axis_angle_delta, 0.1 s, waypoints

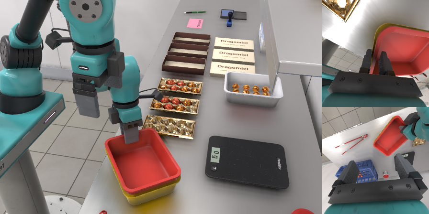R 612 -248 319, 0 0 -100, 0 100 0, 94. L 592 -86 71, 10 -11 -99, 65 -75 15, 22. Camera 879 -713 677, -24 77 -59, 95 30 0

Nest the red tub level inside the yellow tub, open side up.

left rotation: -0.15 -0.70 0.69 0.9; gripper: 2.5
